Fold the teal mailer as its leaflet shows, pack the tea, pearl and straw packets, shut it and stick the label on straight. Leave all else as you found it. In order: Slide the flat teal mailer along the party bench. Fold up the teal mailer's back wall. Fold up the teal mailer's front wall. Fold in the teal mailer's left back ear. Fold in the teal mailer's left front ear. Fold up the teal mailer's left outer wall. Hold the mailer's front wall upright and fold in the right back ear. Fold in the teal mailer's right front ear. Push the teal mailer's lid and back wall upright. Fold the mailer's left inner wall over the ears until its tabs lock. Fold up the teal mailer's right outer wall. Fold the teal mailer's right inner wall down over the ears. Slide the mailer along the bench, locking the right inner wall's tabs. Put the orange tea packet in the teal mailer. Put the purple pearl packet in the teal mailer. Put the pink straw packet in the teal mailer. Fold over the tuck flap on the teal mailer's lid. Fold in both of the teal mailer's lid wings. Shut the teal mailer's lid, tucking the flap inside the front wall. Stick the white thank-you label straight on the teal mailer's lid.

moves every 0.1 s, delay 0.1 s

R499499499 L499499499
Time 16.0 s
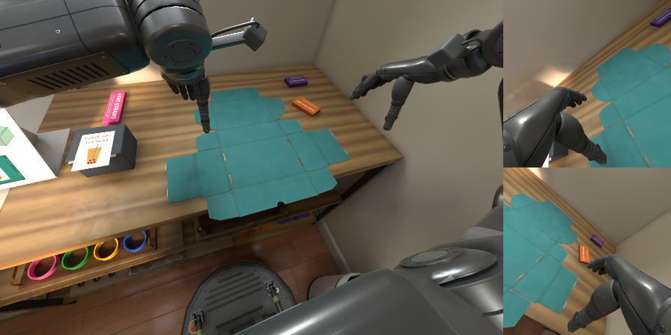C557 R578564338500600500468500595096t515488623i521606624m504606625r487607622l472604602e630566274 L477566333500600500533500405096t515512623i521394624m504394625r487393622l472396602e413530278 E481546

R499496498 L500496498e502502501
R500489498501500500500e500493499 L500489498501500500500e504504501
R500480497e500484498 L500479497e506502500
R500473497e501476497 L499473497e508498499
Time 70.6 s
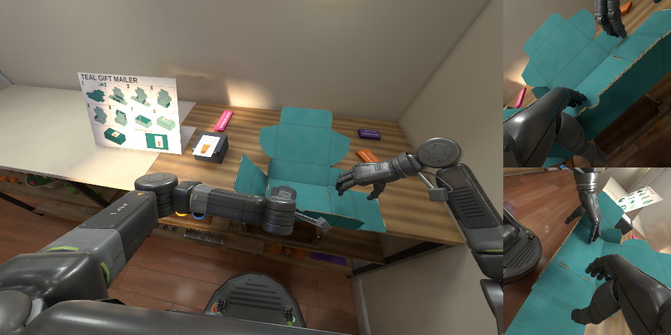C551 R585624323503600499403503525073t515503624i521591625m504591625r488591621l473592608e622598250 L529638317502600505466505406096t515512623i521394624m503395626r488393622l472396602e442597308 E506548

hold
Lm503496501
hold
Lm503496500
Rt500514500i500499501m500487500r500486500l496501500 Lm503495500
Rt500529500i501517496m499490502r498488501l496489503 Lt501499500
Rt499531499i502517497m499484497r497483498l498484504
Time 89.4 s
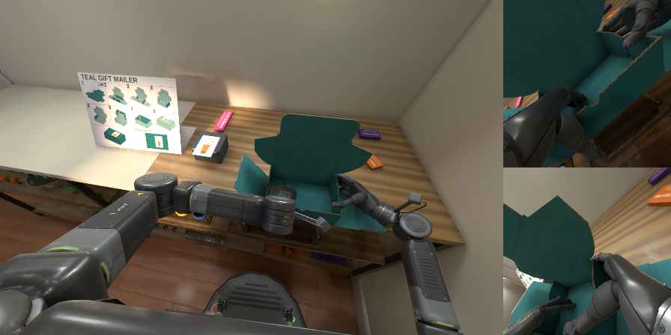C551 R567625328402511517518514597096t521482619i521618616m504617618r488619614l472612597e593626221 L530638317502600505465505406096t515512623i521394624m504393625r488393622l472396602e442597308 E506548

R498505500t493497499 L496463498496504501500m500507501e499481511
L493453498499508500500m499497498e494476513
R498504498 L490449498501510499500m499494498e489474513
L489452497502510499500e488476511
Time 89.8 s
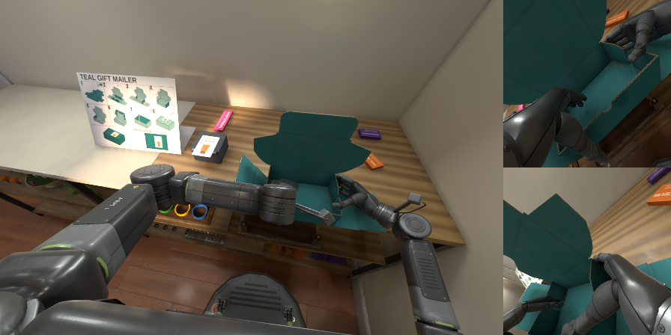C551 R566626328402511516518515597096t523480618i521618617m504617619r487619615l473610598e593625220 L528626316500600502460502408096t515512623i521394624m505400627r488393622l472396602e441591311 E506548

R498504498 L493470498501506499500m500497499
R498505499 L497489499
Rt491498499
hold
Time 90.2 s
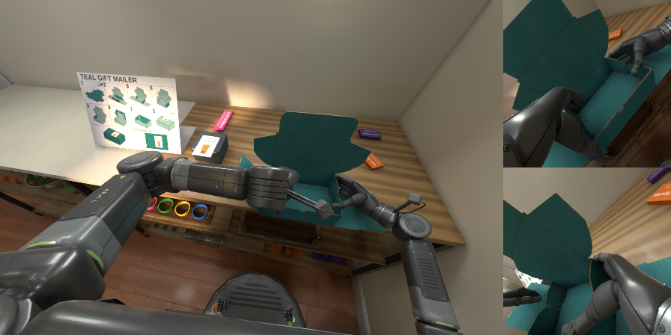C551 R567626328402511516518515597096t524479618i522618617m504617619r487619615l473609598e593626220 L525613315502600503452504412096t515512623i521394624m504394625r488393622l472396602e438584314 E506548

R498504498
R498505498
hold
L498499500
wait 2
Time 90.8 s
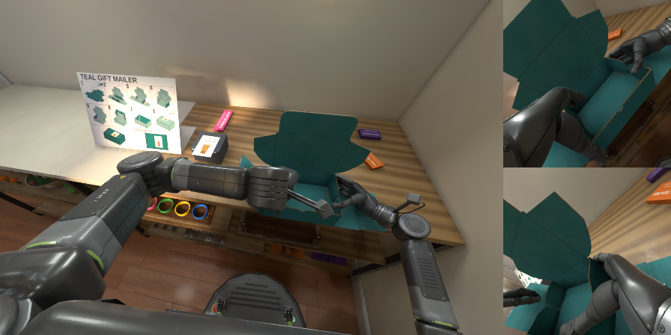C551 R567627328402511516518515597096t526479618i522618617m504617619r487619615l473609598e593626220 L525614315502600503452503412096t515512623i521394624m504394625r488393622l472396602e438584314 E506548

L499500500
hold
Lm500501500
L491497502501505499500t500495501i500506501m500506500r500506500l500504502
L480492506503512498500t500489501i500511501m500512500r500512500l500509504
L470489510504517496500t500488501i500513501m500512500r500511500
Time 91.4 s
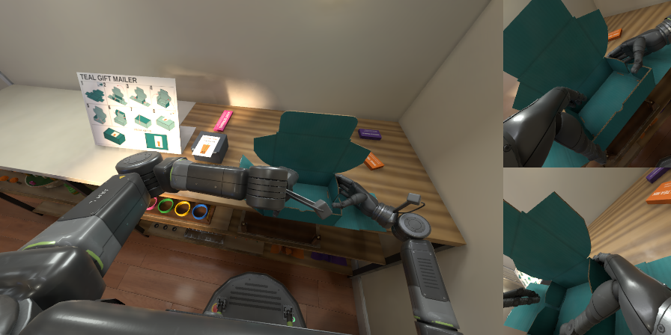C551 R566627328402511516518516597096t526479618i522618617m504617619r487619615l472609598e593625220 L524613315502600503450504413096t515511623i521396625m504396625r488395622l472397603e436584313 E506548

L468489510504518495500t500487500i500512500m500512500r500511500
L468489510504518495500t500488500i500512500m500512500r500511500l501506503
L468489510504518496500t500488500i500511500m500512500r500511500l501510503
R498505498 L468489510504518496500t500488500i500511500m500512500r500511500l501512502
